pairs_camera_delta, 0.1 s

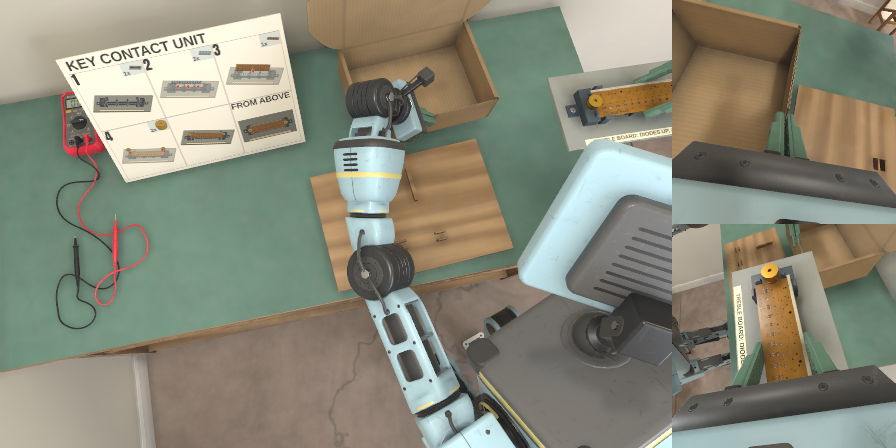R 572 -234 884, -65 28 71, -17 -96 22, 53. L 198 -223 1027, 65 0 76, 26 94 -23, 3. Base. Camera 1049, 1 -24 -97

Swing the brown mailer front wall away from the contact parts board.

R: position x=+1 y=+0 z=-7 rotation rx=+0.1 ry=-0.6 rz=+0.2 grip=-10 | L: position x=+4 y=+14 z=-9 rotation rx=+0.5 ry=-0.8 rz=-1.3 grip=-3 | base forward=+0 left=+0 turn_left=+0.0
